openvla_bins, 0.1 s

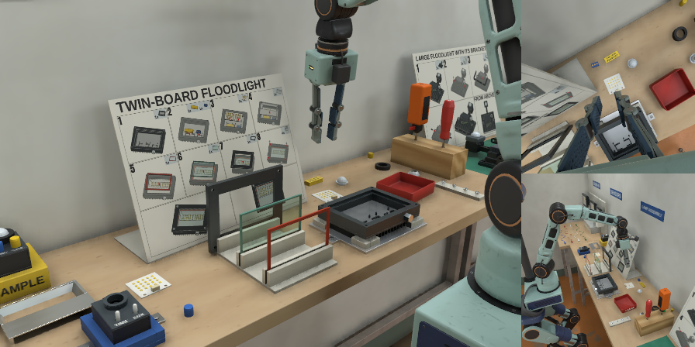R 144 -95 1146, -2 88 48, 90 -19 39, 28. Base. Camera 483, 0 -94 -35

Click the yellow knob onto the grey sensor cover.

137 126 144 129 129 129 53 128 128 128
